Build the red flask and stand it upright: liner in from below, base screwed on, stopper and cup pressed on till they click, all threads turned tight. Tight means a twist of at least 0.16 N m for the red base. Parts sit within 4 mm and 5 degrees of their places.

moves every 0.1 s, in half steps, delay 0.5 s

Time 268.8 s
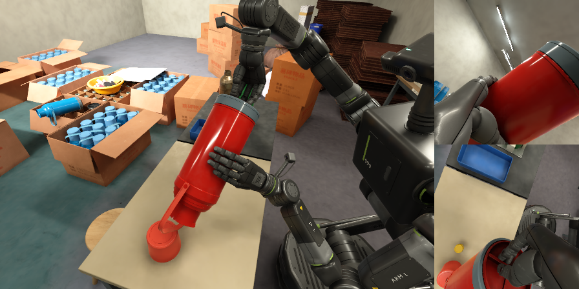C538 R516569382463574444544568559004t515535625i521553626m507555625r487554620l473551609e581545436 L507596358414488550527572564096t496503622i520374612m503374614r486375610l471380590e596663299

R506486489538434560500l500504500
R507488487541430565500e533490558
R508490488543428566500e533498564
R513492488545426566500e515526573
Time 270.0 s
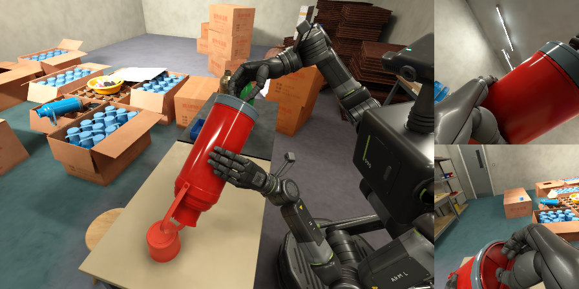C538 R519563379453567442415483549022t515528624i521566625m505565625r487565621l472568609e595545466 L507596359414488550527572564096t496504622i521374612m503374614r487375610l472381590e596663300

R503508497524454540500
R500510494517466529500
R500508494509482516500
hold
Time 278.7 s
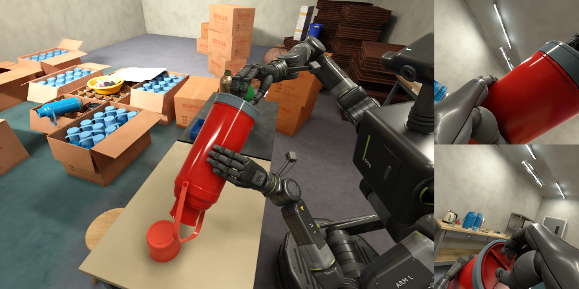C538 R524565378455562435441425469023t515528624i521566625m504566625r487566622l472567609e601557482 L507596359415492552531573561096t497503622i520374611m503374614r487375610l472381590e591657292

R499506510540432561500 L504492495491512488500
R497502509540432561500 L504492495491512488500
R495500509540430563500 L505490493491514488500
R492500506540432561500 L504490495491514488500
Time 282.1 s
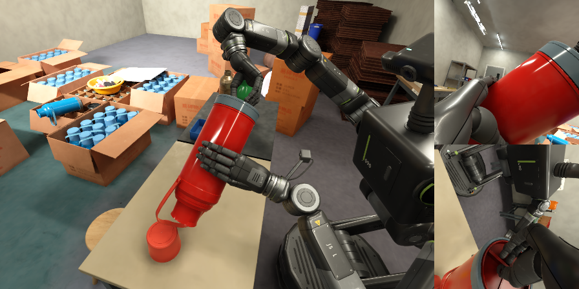C538 R520572382468570436595526481008t515534625i521558625m504556626r487554622l472555610e579550443 L508595357438525575567567532096t496503622i520374612m503374614r487375610l472381590e586634265

R510500495480532472500t507546470i499475486m501487492r501492496 L503494503504494506500
R508498494481532470500i499473486m501485492 L503494503504494506500
R508498494481532470500t506543472l500499500 L501494503502494507500
R508498494483530471500i499472485 L502494501502494507500
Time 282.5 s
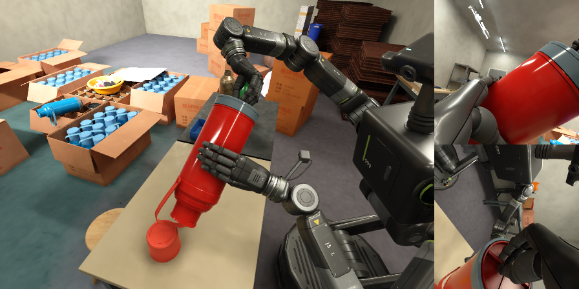C538 R521572382469569434592504461003t514536625i521554626m504553626r488551622l473552610e580552450 L508596357435522573563569536096t495503621i520374612m503374614r487375610l471380590e587637268

R508496494483530471500r501496498e520504533 L503494503502494505500
R508496494481532470500 L503494503502494505500
R506496494483532471500 L503494503502494505500
R506498494483532471500 L502496501504494506500
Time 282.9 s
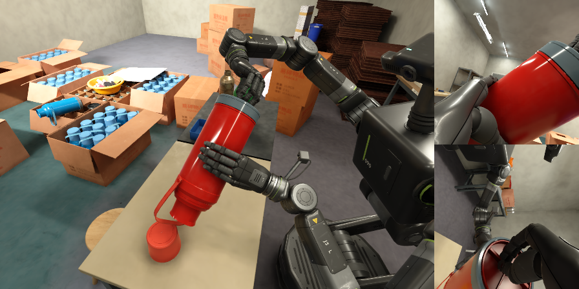C538 R522572380467566432578479441000t517540624i520555625m507553625r487548621l473551610e584554460 L508595357432518571559570540096t495503621i521374612m503374614r487375610l472381590e587641271

R505496493483532471500 L502496501504494506500e499512515
R505496493481532470500 L501496503503494503500
R505494493480532472500 L501492503503494503500
R506494494483530471500 L503494503502494505500
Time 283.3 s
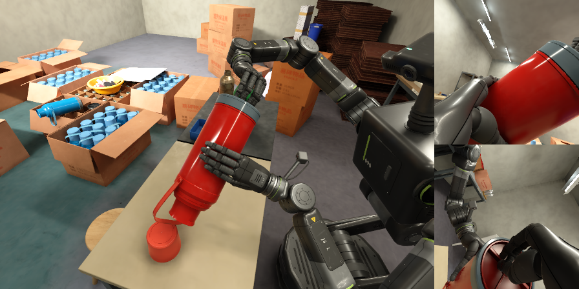C538 R523571379466564431556455430000t517540624i520556626m505552625r487547621l473550610e589555468 L508595358428514569555572543096t495503621i521374612m503374614r487375610l471381590e588645274

R505494493483530471500 L504494501502492505500
R503494492483532471500t504544471 L502496501502492505500
R503494492483532471500 L501496503504494506500
R503494492483532471500 L501494503504494506500
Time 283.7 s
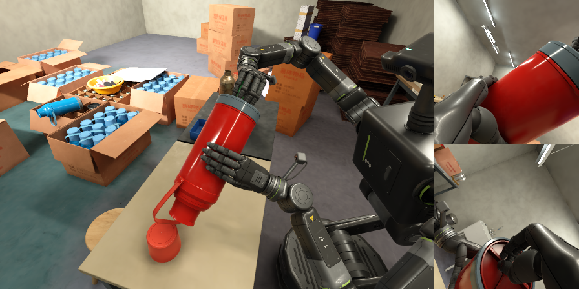C538 R523570378463563431526436428000t517540624i520556626m505552625r487547621l473550610e593557475 L508596358426509566551572547096t495503621i521374612m504374614r487375610l471381590e589648277

R503494492481530470500 L502494501502494505500
R501494492481530470500 L502496501502494505500
R500494494483532471500t503543472 L501496503502494505500
R500494494483532471500 L501496503502494505500
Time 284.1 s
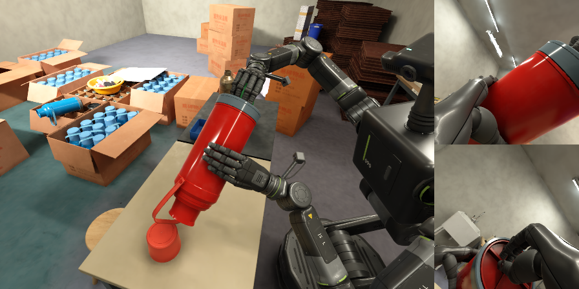C538 R523569377461562432494425435000t517540624i520556626m505552625r487547621l473550610e598557479 L508596358422505563546573550096t495503621i521374612m504374614r487375610l471381590e589651280

R500494494483532471500 L501494503503494503500
R498494493483530471500 L501496503503494503500
R498494493481530470500 L501494503502494505500
R498494493481532470500 L501496503502494505500
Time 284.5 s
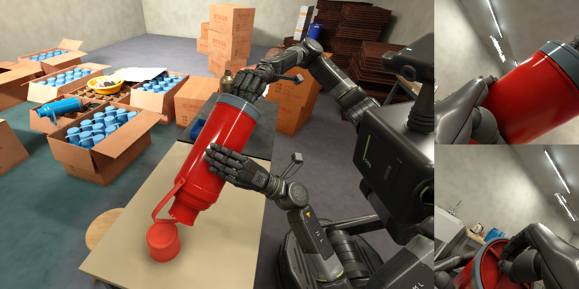C538 R522568376459561433464421450000t517540624i520556626m505552625r487547621l473550610e599559481 L508596358420500560541574554096t495503621i521374612m504374614r487375610l471381590e591653284

R498494493483532471500 L501496503502494505500
R498494495483532471500 L501496503502494505500
R498494495483530471500 L501494503502494505500
R498494495481530470500 L501494503501494504500
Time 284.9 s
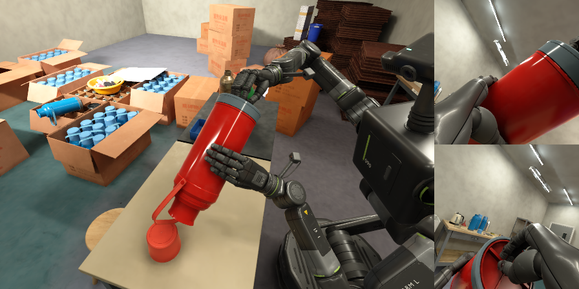C538 R521567376456562435438427472000t516540624i520555626m505552625r487548621l473550610e598561481 L507595358418496557537573557096t495503621i521374612m504374614r487375610l471381590e591656287

R497494497481532470500 L503496503501494504500
R497496497483532471500 L503496503502494505500
R497496497483532471500 L501496503502494505500
R496496499483532471500 L501494503502494507500
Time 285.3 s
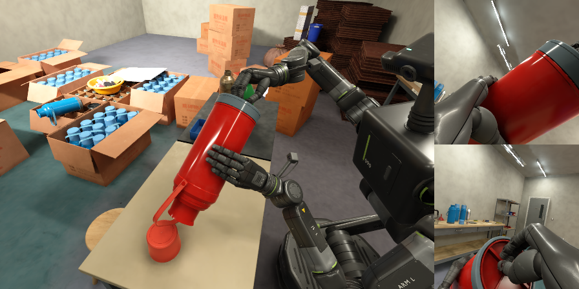C538 R520566376455563437420441499000t516540624i520555626m505552625r487548621l473550610e595559478 L507596358416492554532573560096t495503622i521374612m503374614r487375610l471381590e592658291

R496496499483530471500 L501494503502494507500
R496498499481530470500t502543472i498471484e490476461 L501496503501494504500
R496498499481532470500 L501496503501494504500
R496498499483532471500 L503494503502494505500e494498511
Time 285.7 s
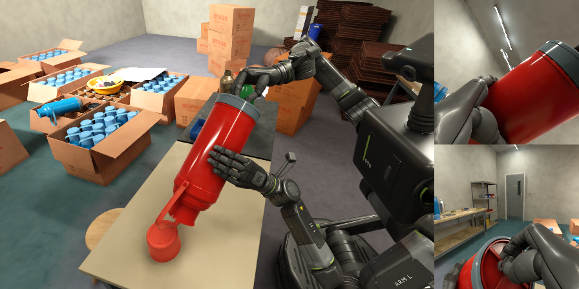C538 R519566376454564439412461525000t516540624i520555626m505552625r487548621l473550610e593554472 L507596358414488550527573563096t496503622i520374612m503374614r487375610l471381590e593659294

R496496499483532471500 L502494505502494505500
R497498501481532470500 L501494504502494505500
R497500501481530470500i497473485r502493497 L501494503502494507500
R497500501481532470500 L501494503502494507500
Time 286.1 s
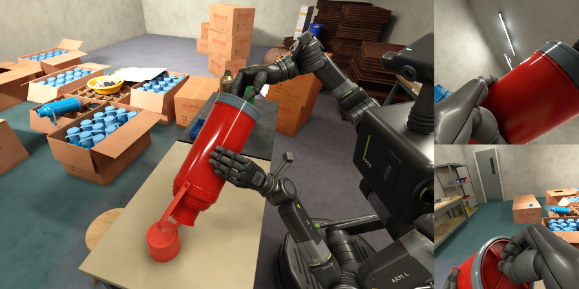C538 R517566377454566441414485550000t516540624i521555625m505552625r487548621l473550610e591550465 L507596358413484546521572566096t496503622i520374612m503374614r487375610l471381590e593660297

R497500501481532470500 L501494503502494505500
R497500501481532470500i497476486r502490495 L503494503502494505500
R497502501483530471500 L503494503502494505500
R500502500486524478500i497478488e492496474 L501494503502496505500
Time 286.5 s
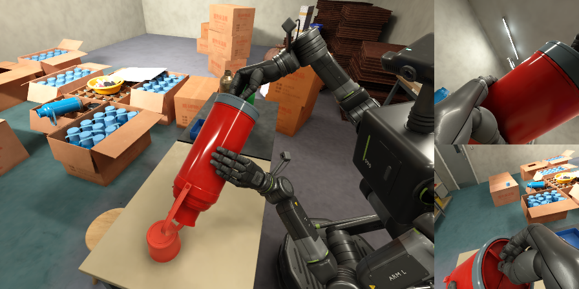C538 R516566377455568443428510569000t515539624i521554625m505552626r487550622l473550610e589546458 L506596359412480542516571568096t495503622i520374612m503374614r487375610l471381590e592660299

R500500500490516486500 L502492501
R500498500491512490500 L504490501501496503500
R504498499502496505500t507546472m500485491r502487493 L502496501500500500500
hold
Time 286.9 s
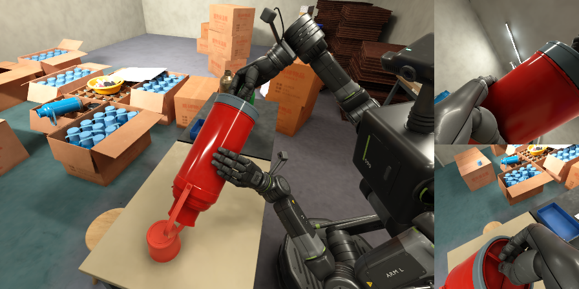C538 R516567378457571444451534580000t513538624i522552624m505553626r487553623l473550610e586545451 L506596359411476538511571570096t495503621i520374612m503374614r487375610l471381590e592660301

hold
hold
hold
R502496501t503526489i498489495m500492496r502495498
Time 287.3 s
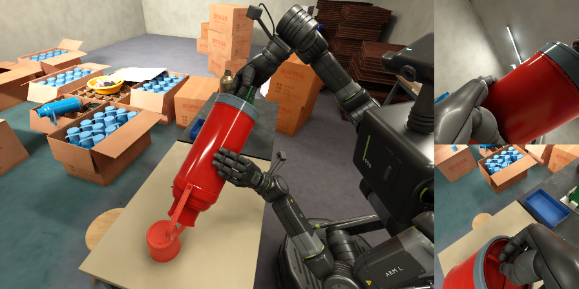C538 R515567379459572444466545582000t512537624i521551624m505553626r487554624l473550610e585544448 L506596359411474537509570571096t494504621i521374612m503374614r487375610l471381590e592660302

R506494502t500501500i500499500m500499500r500499500
R507492505t500499500i501501500m500501500r500501500l500501500
R509490505t500499500i501502500m500502500r500502500l500502500 L503494499
R511484510t500500499m500503499r500503500l500503500
R516478516500500500500t500499500i500503500m500503500r500503500l500504500
R524470529505494504500t501493500i500509501m500510500r500509499l500512500
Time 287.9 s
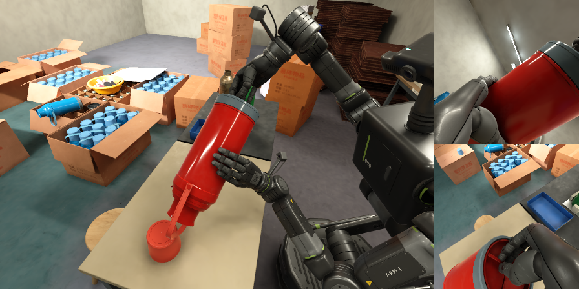C538 R515567379458572444461542582000t513537624i521551624m505553626r486552622l473550610e585544449 L506596359411475538510570571096t495504621i521374612m503374614r487375610l471381590e592660302

R529466538507486509500t501488500i500515501m500514500r501514500l499515500 L502494501497500501500
R527468539507486511500t502485499i500518500m500515499r501517500l499519500 L502496505485502501500
R520478534507486511500t501490500m500511500r501513500l500514500 L502496507470506500500
R513484528507488509500m500506500l501509499 L500496506464508500500
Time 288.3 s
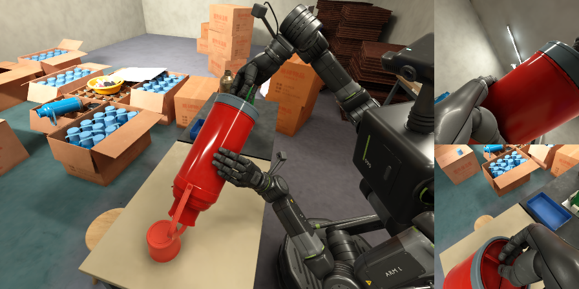C538 R517565380458571444462542582004t513535625i522554625m505555626r486554622l473552610e586544450 L506596359411474537510570571096t496504622i521374612m503374614r487375610l472381590e592660302

R510488525507490509500i499502500 L500498506462508499500
R510490525507490509500 L503498510461506501500
R510490527507488509500l500501500 L505496510461504503500
R508492526507488509500 L506494513463502504500e487472459
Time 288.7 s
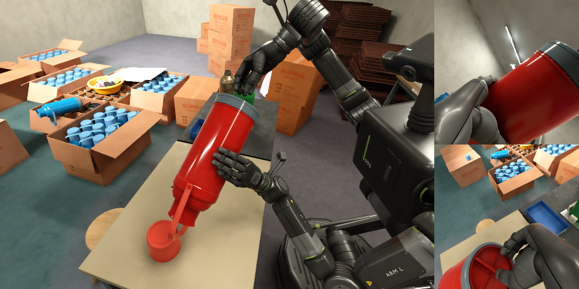C538 R521559388458571444454536581029t514524624i522568625m505568626r487567622l472567610e591543457 L506596359411476539510573568096t496504622i521374612m503374614r487375610l472381590e592660300

R507494528507488511500 L505496515463500504500e484468462
R506494530507488511500 L507498517463500504500e484468467
R506494530507486511500 L510498520463500504500e483466469
R505496529507486509500 L512498521462498506500e482464473
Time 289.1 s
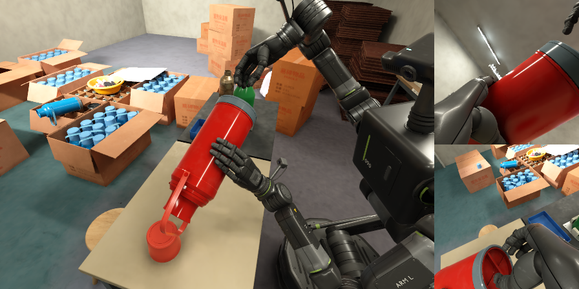C538 R523557394458572444445529578040t514519625i521574625m504574626r488575621l473576609e594545464 L506598362413489549514589544096t496504622i521374612m503374614r487375610l472381590e591656290

R505500529509486510500 L514498522461496508500e480460474
R505500527509488512500 L514496522463496508500
R504500525507488511500 L512498519463494510500
R502500524507488509500e517516525 L514500520464494513500
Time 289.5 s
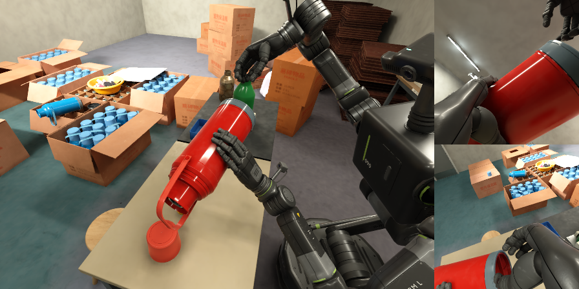C538 R524556400458572444436520574040t514519625i521574625m504574626r488575621l473577609e597548471 L507598365414501551512598518096t497504622i521374612m504374614r487375611l472381590e588650282

R501500526507486511500 L517500525464496513500
R503500527509486512500 L518502527466496513500
R503502527509486512500 L519502526467496516500
R501502526509486512500 L520506526466496518500e482468498
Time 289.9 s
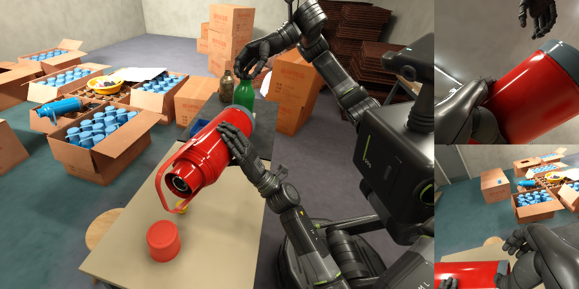C538 R525556406458572444427510568040t514519625i521574625m504574626r488575621l473577609e601552478 L509600370412512547508599490096t498504622i521374612m504375615r487375611l472381591e584642276

R500502525509484512500 L520504526467498520500l500501501e481466500
R500502523509484512500 L519506526467498520500e484470503
R501504522509486512500 L517506525469498521500t499465502e486474504
R502502518509486512500 L517508523469500521500e487474502
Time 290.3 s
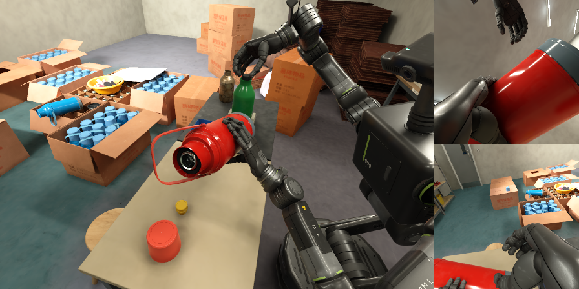C538 R525557412458572444420501561040t514519625i521574625m504574626r488575621l473577609e605556483 L511601375409515539500593464096t498504622i521374612m504375615r487375611l472382591e580634274

R501502515507488511500 L516508520469502521500e487474500
R499502515507488511500 L515508518469504523500e490474499
R499502515509486512500 L515510518471506524500e492474499
R502502513509486512500 L516512516471506522500
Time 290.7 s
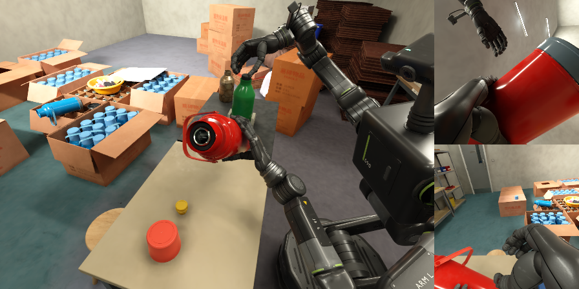C538 R524558418459572444414490551040t514519625i521574625m504574626r488575621l473577609e608562489 L515603381407512534489580442096t499504622i522374611m505374614r488375611l472382591e576628274

R502502513509486512500 L516512516471508522500
R500502511509486512500 L514512515471508522500
R499500508507486511500 L511512512470510519500
R500500506507486511500 L509512510470510519500
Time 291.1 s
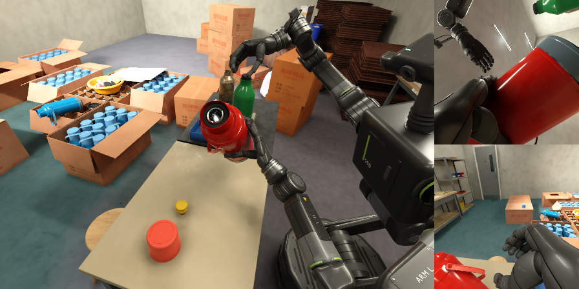C538 R524559422458572444411480541040t514519625i521574625m504574626r488575621l473577609e611566493 L518606386406504533477561425096t500503623i522373611m505374614r488375610l472382591e574622274

R502500507507488511500 L507510509470508519500
R502500505507488509500 L507514509469510517500
R502500505509486510500 L508516507469512515500
R501498503510484514500 L507524505477510511500e494478504
